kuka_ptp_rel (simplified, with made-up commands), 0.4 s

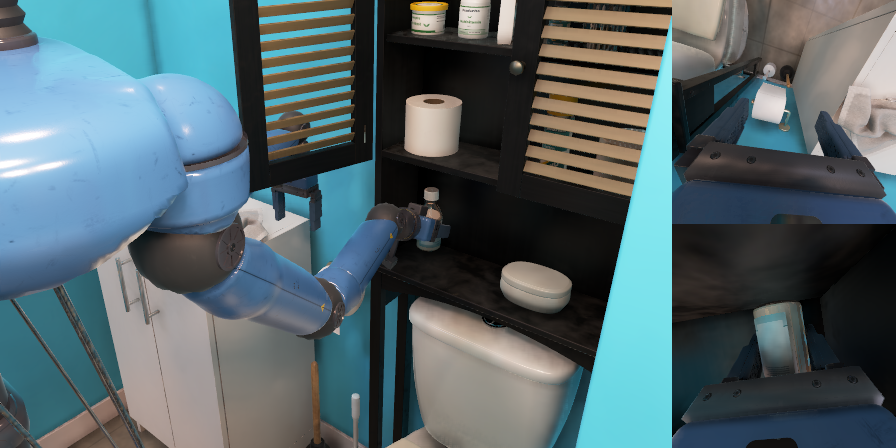R joints -15 41 57 -20 -35 21, 846 -53 950, 90 5 -43, -5 100 0, 57. L joints 0 49 65 0 -114 6, 684 216 951, 0 0 -100, -10 99 0, 94. Torso joints 630. Camera -233 -682 1576, 68 58 -45, 64 -77 -2

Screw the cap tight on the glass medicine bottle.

R: PTP_REL {A1 -1.97, A2 -14.74, A3 26.03, A4 1.63, A5 -11.37, A6 -2.77}
R: GRIP(47.7)
L: PTP_REL {A1 0.01, A2 0.40, A3 -0.86, A4 0.08, A5 0.25, A6 15.21}
